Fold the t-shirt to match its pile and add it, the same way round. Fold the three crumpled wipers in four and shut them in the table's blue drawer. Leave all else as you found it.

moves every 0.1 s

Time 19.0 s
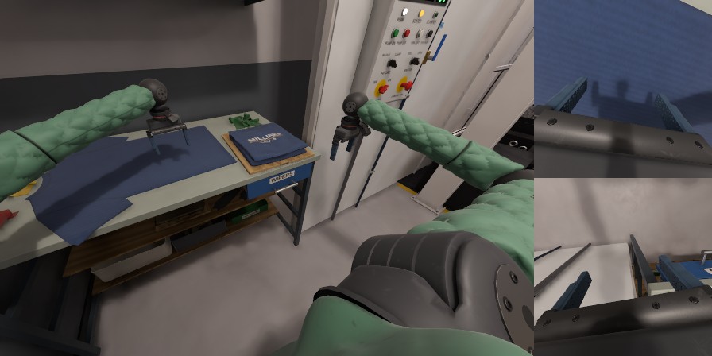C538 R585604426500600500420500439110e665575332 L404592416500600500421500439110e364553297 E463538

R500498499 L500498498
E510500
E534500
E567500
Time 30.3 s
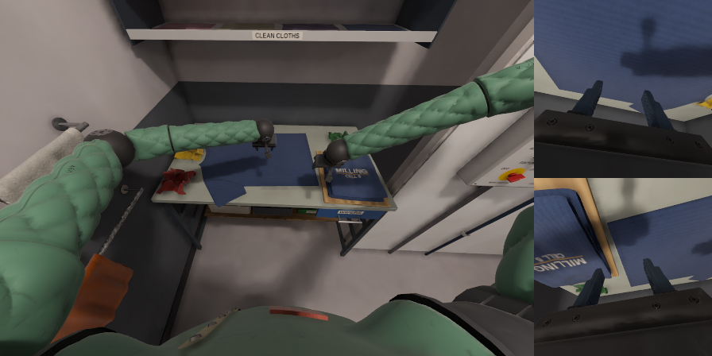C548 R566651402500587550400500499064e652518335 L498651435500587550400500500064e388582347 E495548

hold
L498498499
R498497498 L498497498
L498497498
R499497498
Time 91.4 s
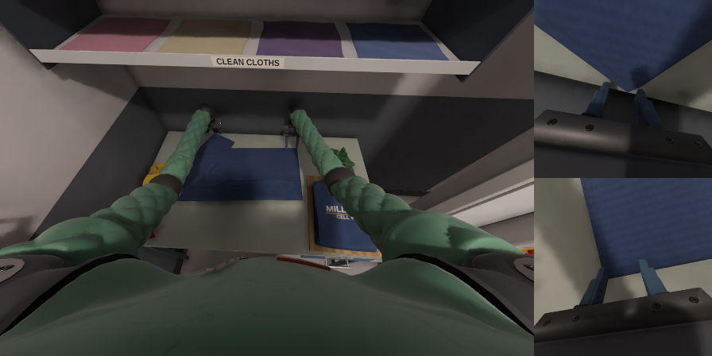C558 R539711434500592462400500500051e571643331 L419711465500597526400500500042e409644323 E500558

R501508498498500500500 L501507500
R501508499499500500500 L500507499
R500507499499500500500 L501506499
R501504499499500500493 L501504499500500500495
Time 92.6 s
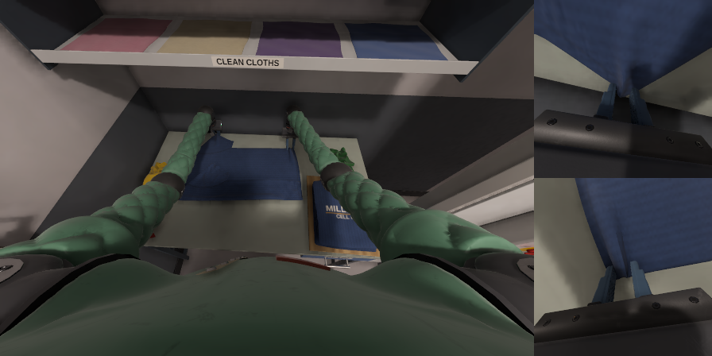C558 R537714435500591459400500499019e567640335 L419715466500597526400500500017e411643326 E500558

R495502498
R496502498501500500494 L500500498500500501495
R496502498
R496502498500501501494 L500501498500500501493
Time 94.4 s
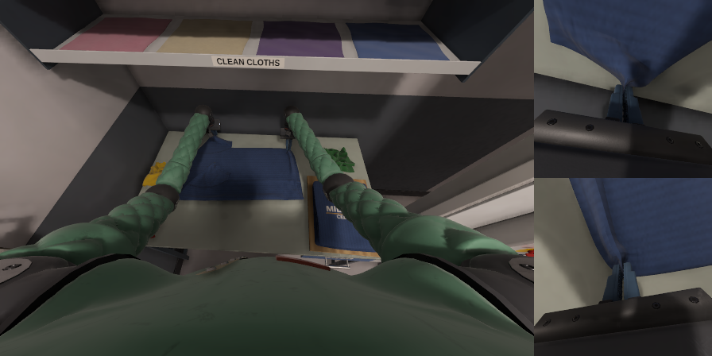C558 R535711432500595469400500500005e571647327 L419707459500595531400499500004e406649316 E500558

R501489492507500501500 L501475480504500500500
R500488492508500501500 L500474480504500500500
R501488491509500500500 L501474479504500500500
R501487491510500500500 L501472477504500500500
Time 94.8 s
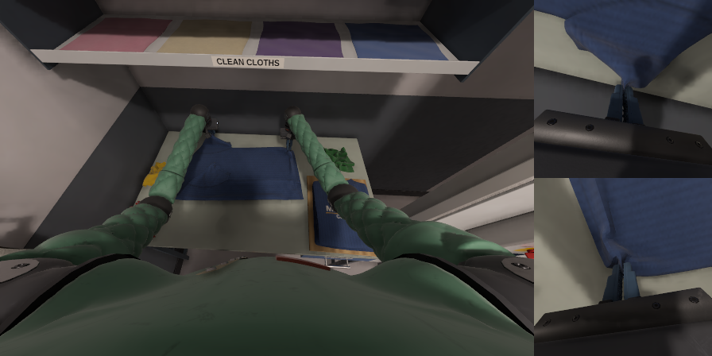C558 R534707429500598481400500500005e576653320 L419696451499593537400499500004e400654307 E500558

R501488490510500500500 L501472475505500500500
R501488490510500500500 L501472474505500499500
R502488490511500500500 L501473473506500500500
R501488489511500500500 L501474472506500500500
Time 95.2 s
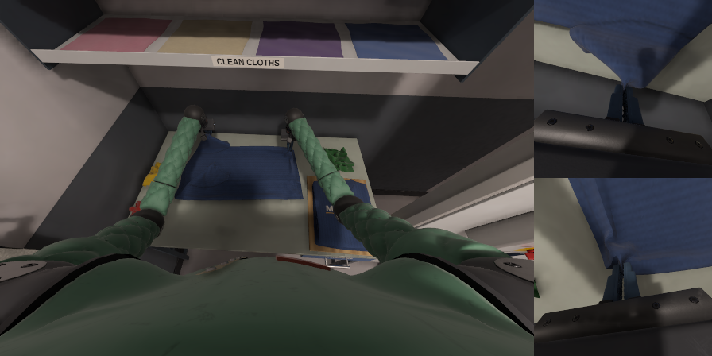C558 R535702425500600497400500500005e581659311 L419685440499590544400499500004e394659296 E500558

R501489489511500500500 L501477472506500500500
R501490490512500500500 L500478472506500500500
R501492489512500500500 L501481471506500500500
R501492489512500500500 L501485470506500500500
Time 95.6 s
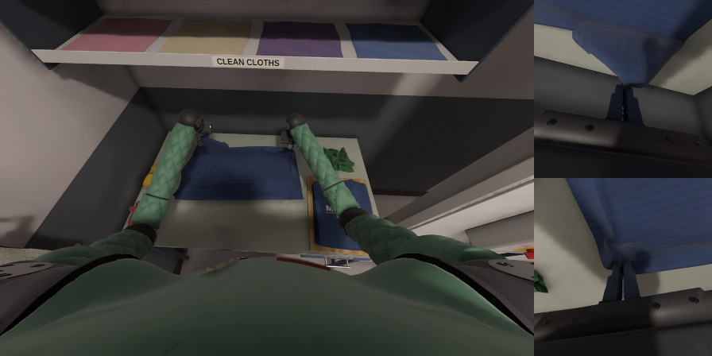C558 R535698421500599513400500500005e587665301 L419676429499585552400500500004e388662284 E500558

R502493489513500500500 L501489470506500500500
R501495488513500500500e513508480 L502492470506500500500
R500497488512500500500 L501495470506500500500
R501499489512500500500 L501499470506500500500
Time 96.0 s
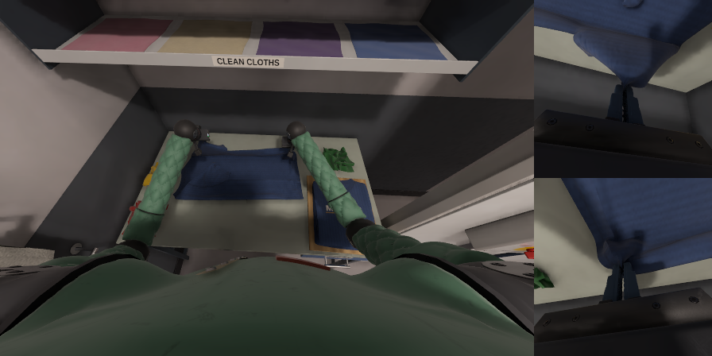C558 R535696417500595531400500500005e593669292 L419674417499580559400500500004e384666270 E500558

R501501488513500501500 L501504469507500500500
R501501488513500500500 L501507469507500500500
R502502489513500500500 L501511469506500500500
R501504489512500500500 L501513471506500500500
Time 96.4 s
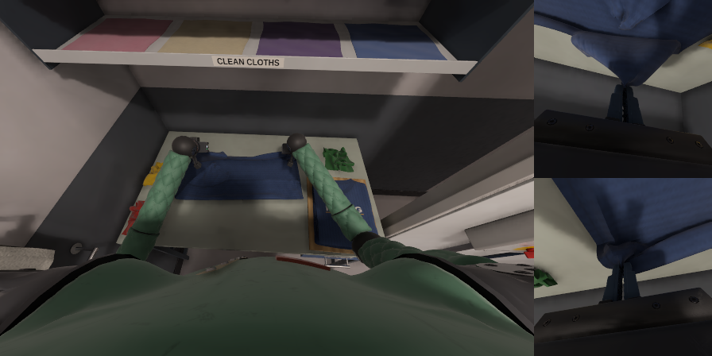C558 R535697413500588548400500500005e597672281 L419678405500575566400500500004e382668254 E500558

R501506489512499500500 L501517472506500500500
R501506490512500500500 L501519472506500500500
R501506490512500500500 L501520473506500500500
R501508490511500500500 L501521474506500500500
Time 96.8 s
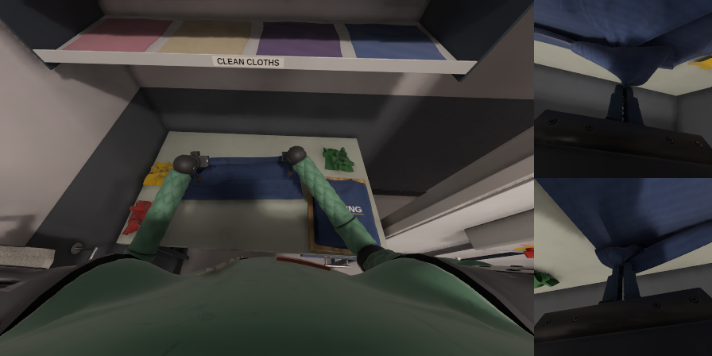C558 R535701410500579562400500500005e600675270 L419686394500569573400500500004e383670237 E500558

R501508490511500500500 L501522474505500500500
R501507491511500500500 L501522476505500500500
R501508491510500500500 L501523477505500500500
R501507493509500500500 L501521479505500500500e506499474
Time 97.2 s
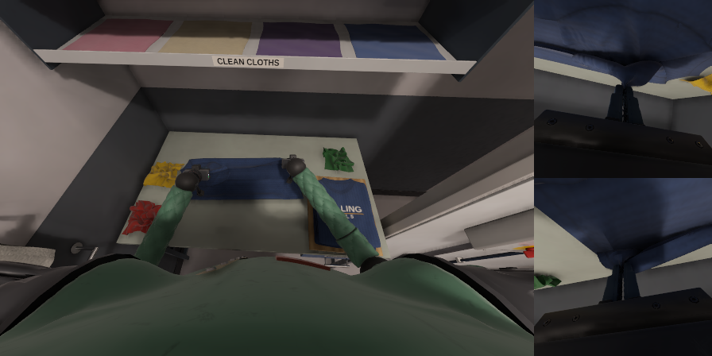C558 R535704407500569572400500500005e601677260 L419696385500563577400500500004e385671223 E500558

R501507493508500500500 L501520480504500500500
R501507493507500500500 L501518482504500500500
R501506493507500500500 L501517484504500500500
R500504494506500500500 L501514486503500501500
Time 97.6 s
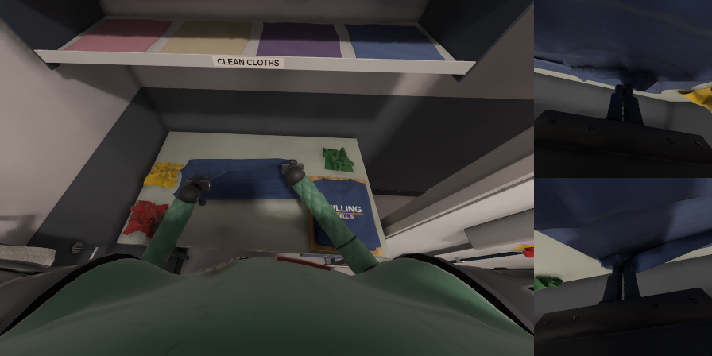C558 R535708404500561579400500500005e600678253 L420704378500559581400500500004e388670212 E500558

R500504495505500500500 L501512488502500501500
R501502497504500500500 L501510489502500500500
R501502497503500500500
R501500498 L501501497
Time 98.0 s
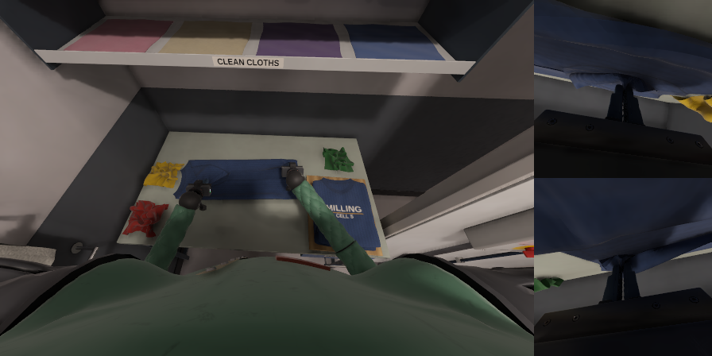C558 R535709403500557582400500500005e599679250 L420708375500557582400500500004e391670207 E500558

hold
hold
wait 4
R501500498 L500500498
R502501496 L500501497
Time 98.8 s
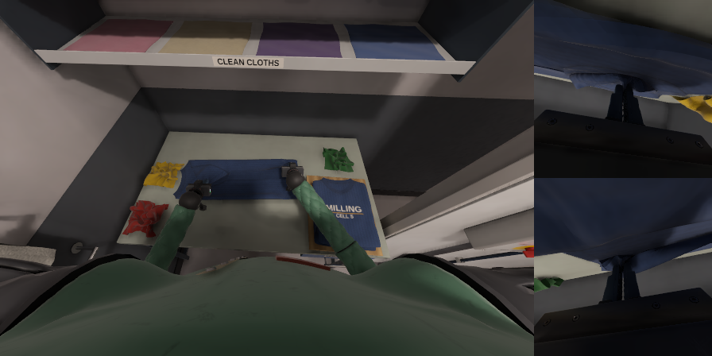C558 R535709403500557582400500500005e599679249 L420708375500557582400500500004e391670207 E500558

R503501494 L501502496
R504501494500500500509 L501502495500500500510
R504500493 L501501493
R504500492500500501520 L501500492500500500517
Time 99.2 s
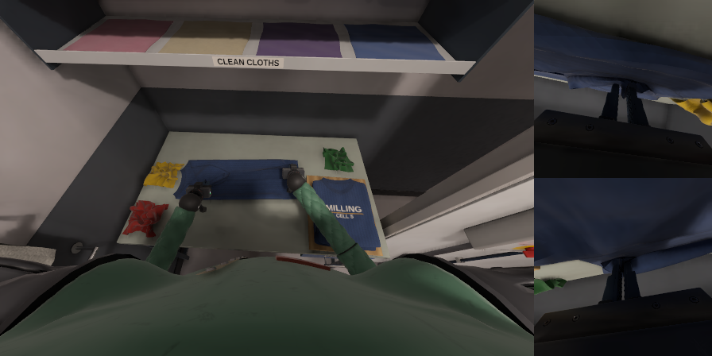C558 R536710401500557582400500500014e600679247 L420709373500558582400500500014e391670205 E500558

R504500490 L501499491
R504499489500500500512e507499495 L501498490501500500510
R504498488 L500498488
R504498488500500500511 L500498486500500501510
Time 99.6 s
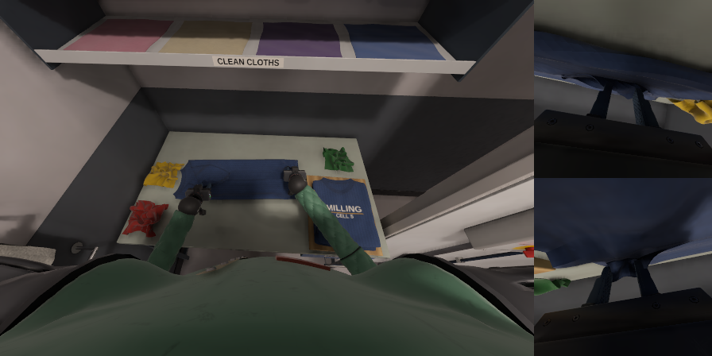C558 R538710397500557582400500500037e603678244 L420709369500557582400501500034e391669201 E500558

R503499487 L500498486
R503499487 L501498486
R502496486498500500500 L501495487498500500500
R502492486496500500500 L501492487496500500500
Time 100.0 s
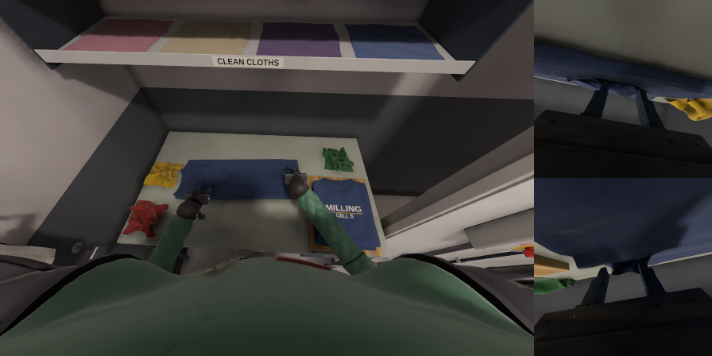C558 R538709392500558581400500500048e604678240 L420709364500558581400500500044e391667197 E500558

R501488485493500500500 L500488486492500500500
R501484485490500500500 L500485485489500500500
R501481485487500500500 L500482485488500500500
R500481485486500500500 L501481485487500500500
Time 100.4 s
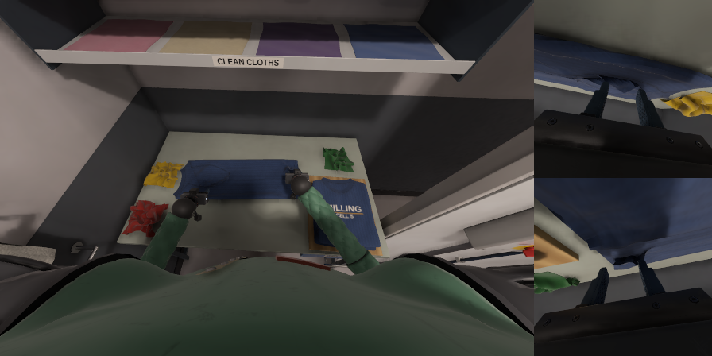C558 R539704386500568573400500500048e608676241 L419703358500569573400500500044e384664197 E500558

R500480486486500500500e506497517 L501480487486500500500
R500482488487500500500e504497517 L501482489487500500500
R500486491490500500500e501499514 L501487492491500500500
R500490494494500500500 L501490494494500500500
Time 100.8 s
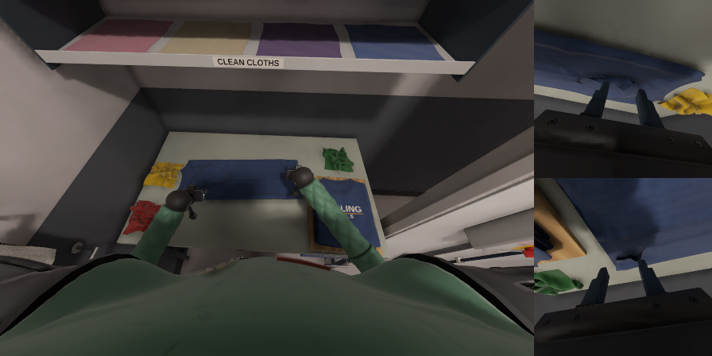C558 R539697381500580560400500499048e610676246 L420697353500580560400500500044e378662202 E500558

R501494496497500500500 L501494496
hold
L501499499499500500500
hold
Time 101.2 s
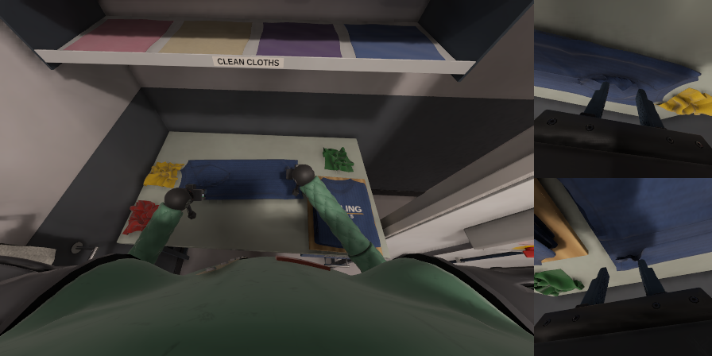C558 R539696380500582558400500499048e610676247 L420696352500582557400500500044e377662203 E500558

hold
hold
hold
B498499504
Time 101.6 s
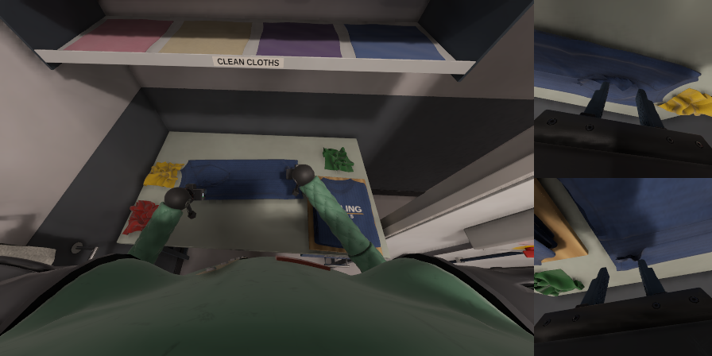C558 R539696380500582558400500499048e610676247 L420696352500582557400500500044e377662203 E500558

B494495516
B487488533
B480482549
B476478559
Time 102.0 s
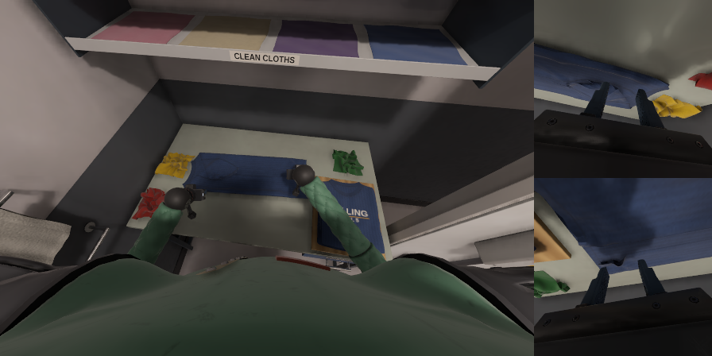C558 R539696379500582558400500499048e611675245 L420696351500582557400500500044e378662201 E500558

B473475567
B472475570
B473476567
B476479559
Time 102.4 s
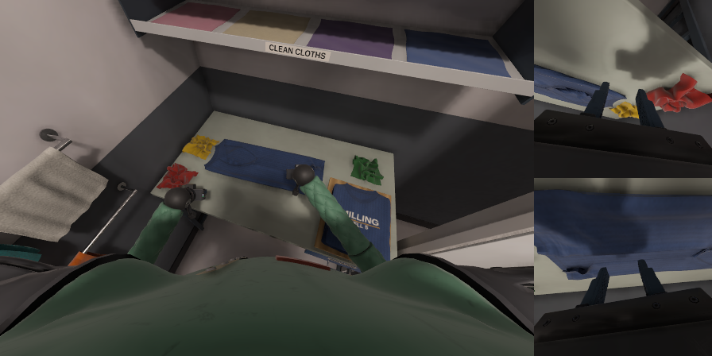C558 R539696381500582558400500500048e610676248 L420696353500582557400500500044e377662204 E500558

B482484545
B489490529
hold
hold
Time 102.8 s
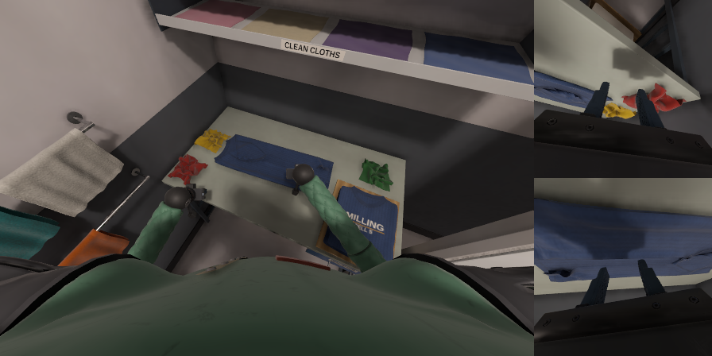C558 R538696381500582558400500500048e609676249 L419696354500582557400500500044e376662205 E500558

hold
hold
hold
hold
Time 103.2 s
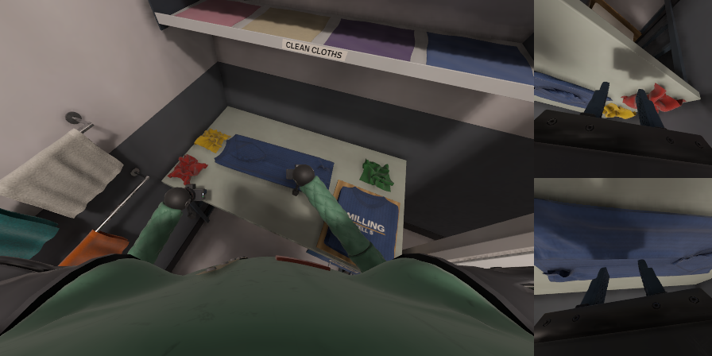C558 R539696380500582558400500499048e610676247 L420696352500582557400500500044e377662203 E500558

hold
hold
hold
hold
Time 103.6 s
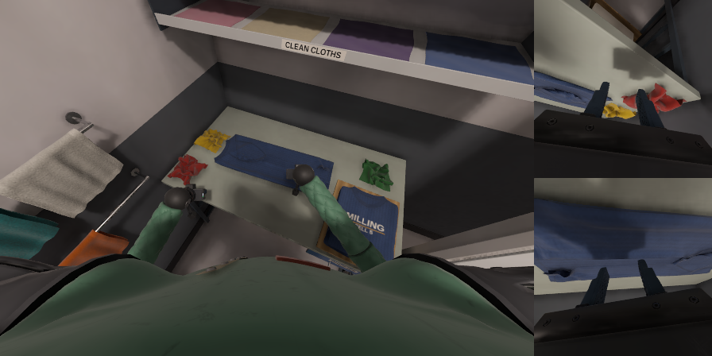C558 R539696380500582558400500499048e610676247 L420696353500582557400500500044e377662204 E500558

R499499499 L502498502
R498498499 L503498505499501500500
R495499499500501500500 L505499510
R493499499501502500500 L506499515498502501500
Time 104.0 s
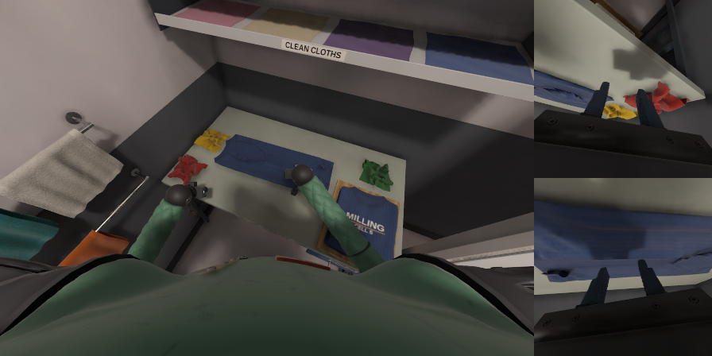C558 R537696380500582558400500500048e608676248 L421696356501583556400500501044e377663207 E500558

R489499500501503500500 L509499521497502501500
R488499500501503500500 L509499526497502501500
R485499500501503500500 L511499530496503501500
R484499500501503500500 L513499534495504501500
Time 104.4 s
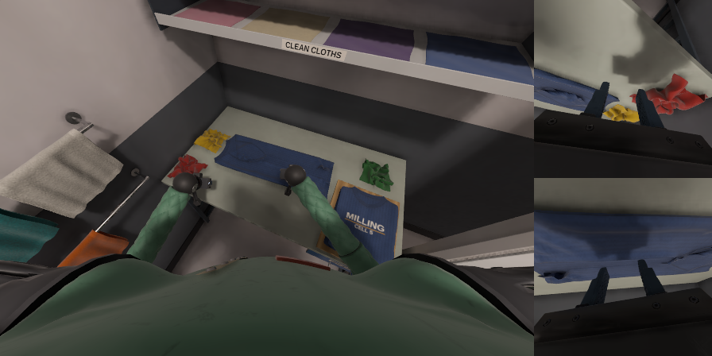C558 R531696380503581559400500505048e602678248 L425696367501586552400499505044e378666221 E500558

R482499500501504500500 L515498538495504501500
R480500500501504500500 L516499540495504501503
R478499500501505500500 L516499543494504501500
R478499500501505500500 L516499544494505501500
